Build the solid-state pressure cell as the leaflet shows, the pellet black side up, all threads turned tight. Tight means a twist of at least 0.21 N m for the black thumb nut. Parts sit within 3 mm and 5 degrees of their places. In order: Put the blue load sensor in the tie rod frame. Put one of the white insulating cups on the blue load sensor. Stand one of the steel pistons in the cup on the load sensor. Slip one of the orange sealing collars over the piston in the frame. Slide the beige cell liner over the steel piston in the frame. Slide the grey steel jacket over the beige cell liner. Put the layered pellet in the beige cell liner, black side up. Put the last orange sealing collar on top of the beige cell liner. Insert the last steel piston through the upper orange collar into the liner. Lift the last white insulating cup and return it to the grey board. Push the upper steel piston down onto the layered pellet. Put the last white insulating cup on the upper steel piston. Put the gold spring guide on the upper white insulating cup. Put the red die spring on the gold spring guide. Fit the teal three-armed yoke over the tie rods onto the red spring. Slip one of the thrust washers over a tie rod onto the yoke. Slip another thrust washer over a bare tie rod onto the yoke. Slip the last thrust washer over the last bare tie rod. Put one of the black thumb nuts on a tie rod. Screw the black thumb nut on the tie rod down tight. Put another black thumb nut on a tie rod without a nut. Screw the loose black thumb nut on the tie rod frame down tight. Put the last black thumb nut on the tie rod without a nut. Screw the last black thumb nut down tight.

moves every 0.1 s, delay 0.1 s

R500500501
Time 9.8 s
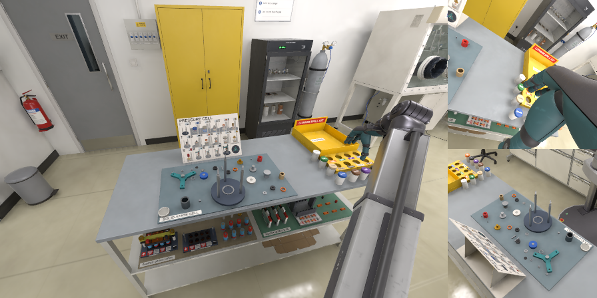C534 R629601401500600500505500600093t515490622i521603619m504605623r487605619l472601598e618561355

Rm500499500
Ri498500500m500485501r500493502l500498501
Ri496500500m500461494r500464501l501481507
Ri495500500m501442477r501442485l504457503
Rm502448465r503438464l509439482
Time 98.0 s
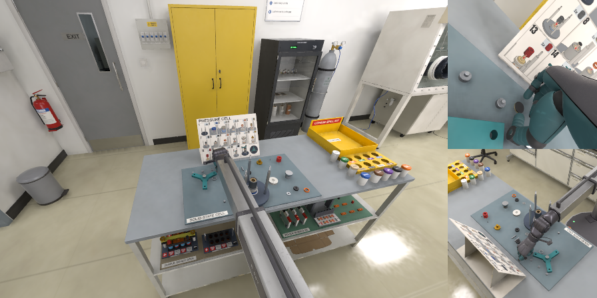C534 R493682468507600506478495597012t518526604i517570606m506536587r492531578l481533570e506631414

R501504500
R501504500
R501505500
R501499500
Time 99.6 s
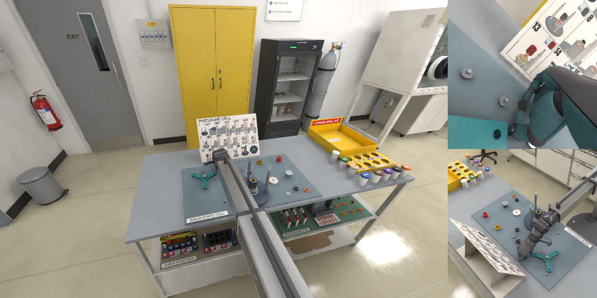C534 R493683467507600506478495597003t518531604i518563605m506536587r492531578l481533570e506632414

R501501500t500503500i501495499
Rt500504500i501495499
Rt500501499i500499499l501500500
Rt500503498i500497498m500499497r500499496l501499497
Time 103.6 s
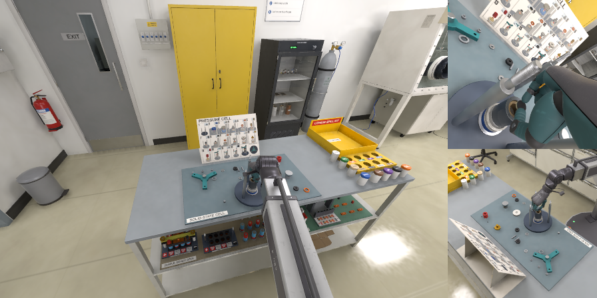C534 R543654415508599506484495599000t518534604i519561604m507533574r492529567l483531560e548608361

hold
R501500500
R501501500499500501500
R501502501499500502500
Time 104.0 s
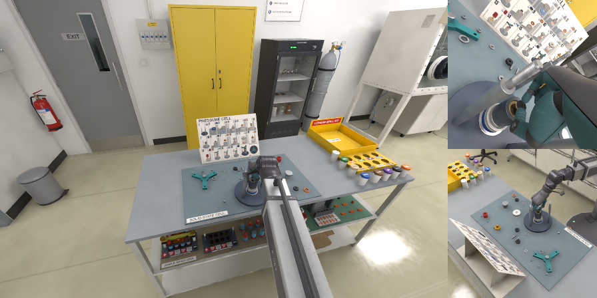C534 R543654415508599506484495599000t518534604i518561605m507533574r492529567l483531559e548608361

R501502501
R502502500499500502500
R502502500
R501502501500500502500i501495497r500500498
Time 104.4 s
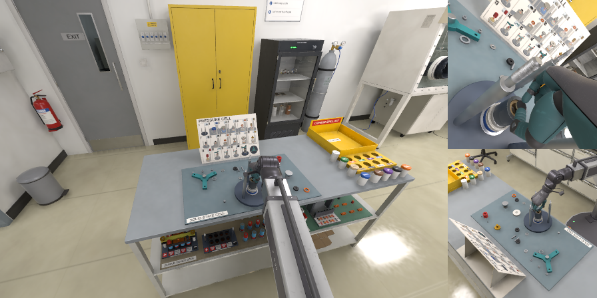C534 R543655415505600505484496599000t518534604i518561605m507533574r492529567l483531559e549609361

R501503501500500502500
R502504501499500502500
R501505501
R501506500
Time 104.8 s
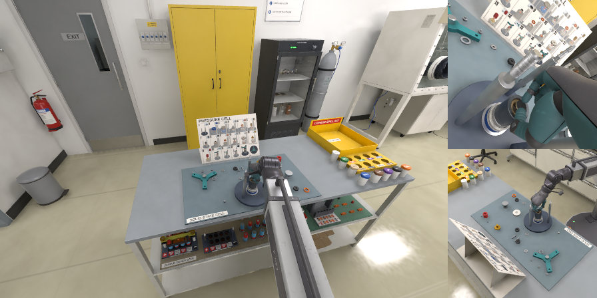C534 R543656415503600504484496599000t518534604i518561605m507533574r492529567l483531559e550610362

R501506500
R501500501
hold
hold
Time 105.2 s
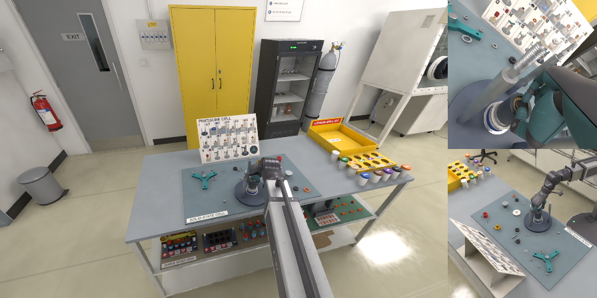C534 R543657416503600504484497599000t518535603i518562605m507533574r492529567l483531559e550610362

hold
hold
hold
Rt500501499
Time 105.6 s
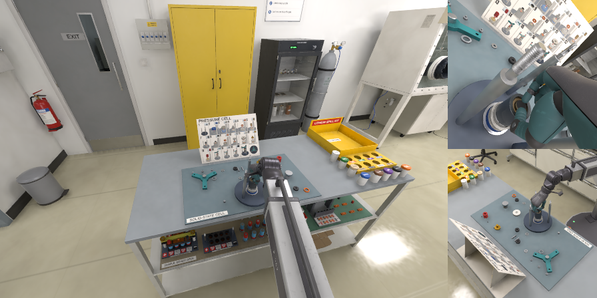C534 R543657415503600504484496599000t518535603i518561605m507533574r492529567l483531559e550610362

Rt500501500i500498499r500500499l500500501
Rt500499500i500501500r500500499l500500499
Rr499500500l501500500
Rr499500500l501500500
Rt500498500i500502500r500500501l500500501
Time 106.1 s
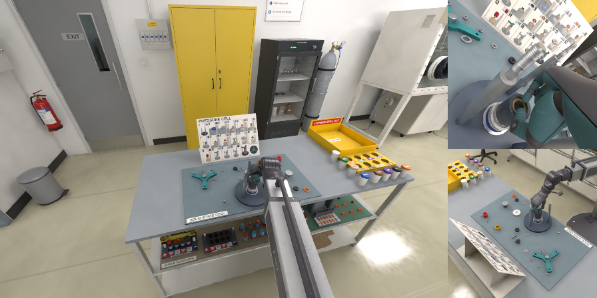C534 R543657415503600504484496599000t518534603i518562605m507533574r492529567l483531559e550610362

Rt500497500i499503500r501500500
hold
Rr500500499
hold
Ri500500501
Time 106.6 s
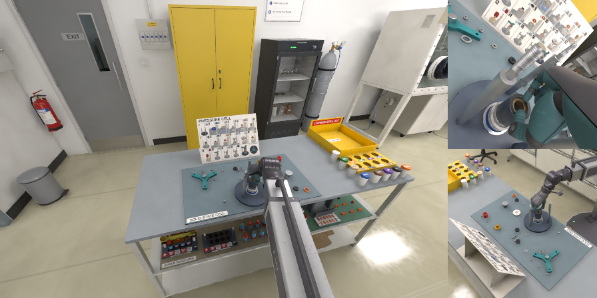C534 R543657415503600504484496599002t518531603i518564606m507533574r492529567l483531559e550610362

hold
Ri500501501
R501500500i500502501
R501490500t500496501i499506501m500501503r500500503l500500503
R500478501t499492502i498510500m500502508r500500505l500500505
R500464501t499490502i499510499m500503509r500500505l500500504
R501453501i500506499m500502508r499500505l500500505
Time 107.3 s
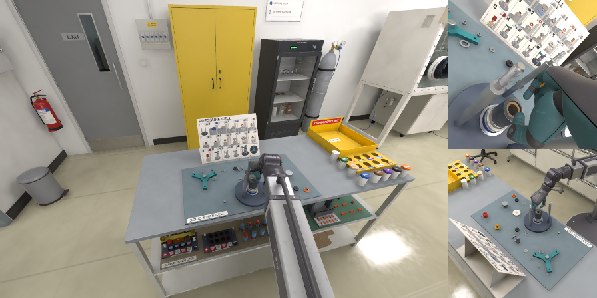C534 R543648415503600504484496599015t517524605i517573606m507534581r492529572l482531563e550602362

R505449501i500502499m499502505r499501503l500500505
R509448501r499502505l500502506
R523461501500499500500m500501502r500501502
R538476502500499499500r500501502l500501502
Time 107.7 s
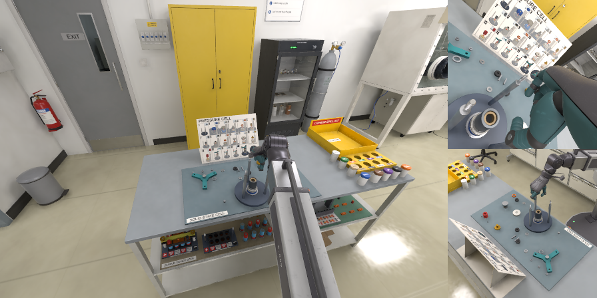C534 R548627415503600504484496599020t517520605i517576605m506536586r491531577l482532569e554585363

R548497503500498498500m500500501l500501502
R548516504500497498500
R547526503500497498500
R547530503501497497500l500500501
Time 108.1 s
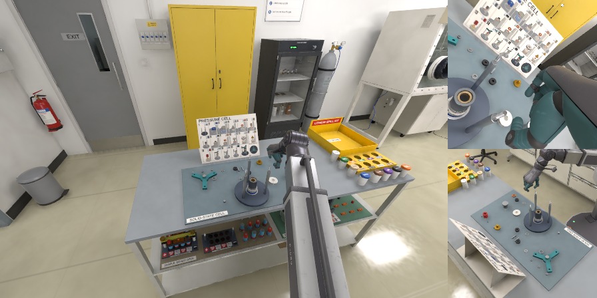C534 R568631417505600505480496598020t517520605i517576605m506536587r491531578l482532570e571589364

R545531503501497497500
R544532503500497497500
R544532502500496497500
R544532502501496497500
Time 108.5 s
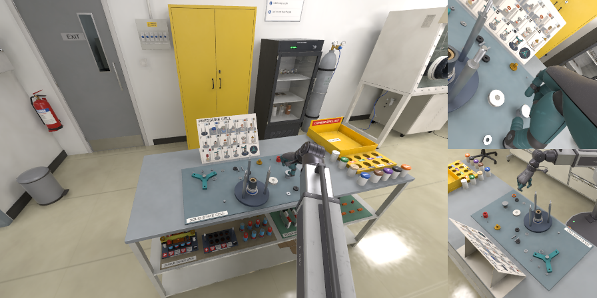C534 R588645418509599506474497597020t517520605i517576605m506536587r491531578l482532570e587600366

R543532503501497497500
R544532503500497497500
R543532502500496497500
R541533502501496497500
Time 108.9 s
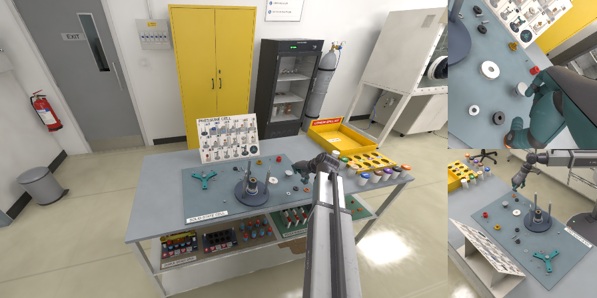C534 R607659419512599507469497595020t517520605i517576605m506536587r491531578l482532570e603612367

R537534503501497497500
R533534502500498498500
R521530501500499498500
R509524501
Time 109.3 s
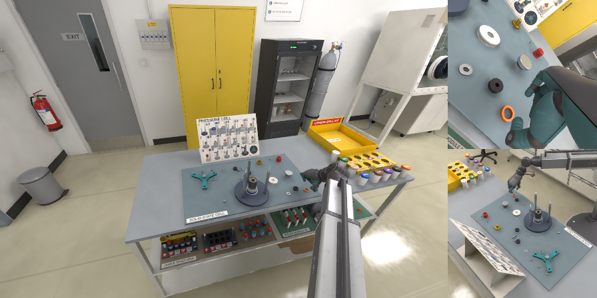C534 R621675420515598509465497594020t517520605i517576605m506536587r491531578l482532570e615624369

R503514501
hold
hold
R499500500
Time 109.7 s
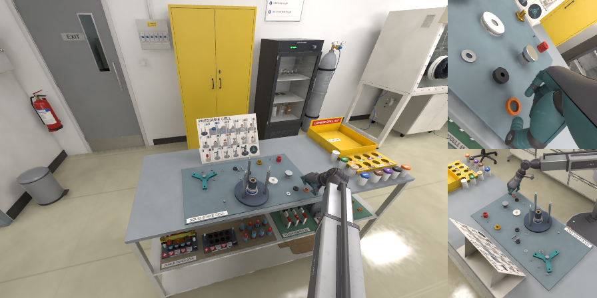C534 R621677420515598509465497594020t517520605i517576605m506536587r491531578l482532570e615627369

hold
hold
R499500500
hold
hold
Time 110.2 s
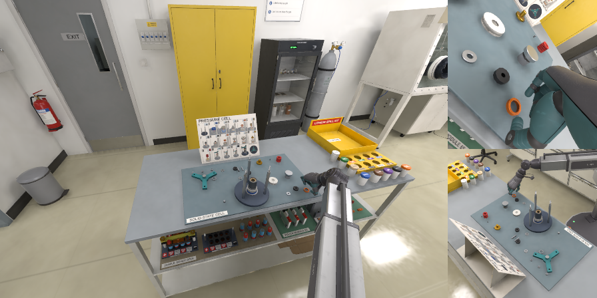C534 R621677419516598509465497594020t517520605i517576605m506536587r491531578l482532570e615627369

hold
R500501501
R499503502
R499505502
R500506502
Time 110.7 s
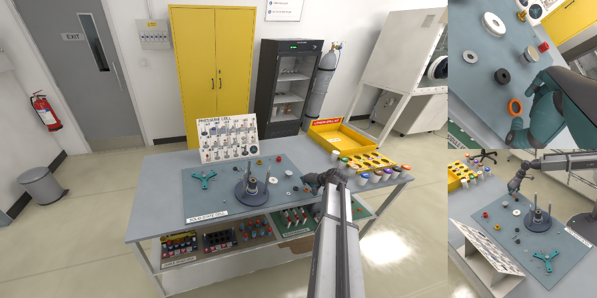C534 R621679420516598509465497594020t517520605i517576605m506536587r491531578l482532570e614628369

R500506502500499500500
R500505503
R500505502
R500506501
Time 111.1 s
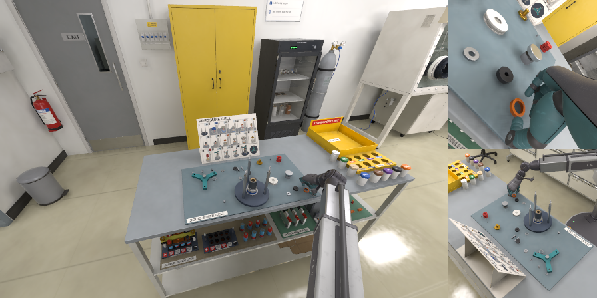C534 R621681421515598509464497593020t517520605i517576605m506536587r491531578l482532570e615630370

R500506501
R500505501
R500505501
R500506500
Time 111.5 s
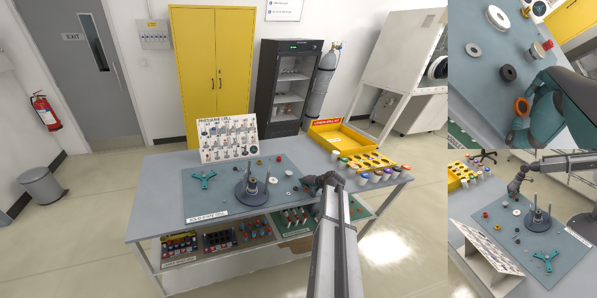C534 R621683421515598509464497593020t517521605i517576605m506536587r491531578l482532570e615631370

R500500501
R500500501
hold
hold
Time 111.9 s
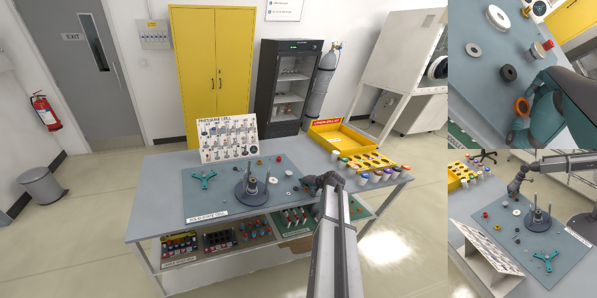C534 R621683421515598509464497593020t517521605i517576605m506536587r491531578l482532570e615631370

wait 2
Rt500502499i500498500
Rt500504499i500495500
Rt500505499
Rt501504499i501495500
Rt501503500i501495500
Ri501495500
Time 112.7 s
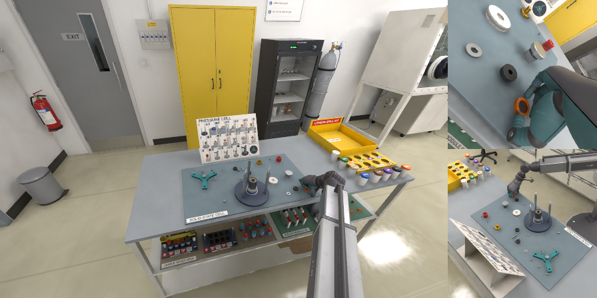C534 R621683421515598509464497593013t517526604i517571605m506536587r491531578l482532570e615631370

Rt500502500i500495500
Rt500499500i500499500
Rt500501499i500497499m500500499r500500498l501500499
Rt500502499i501497498m500498496r500499496l501499496
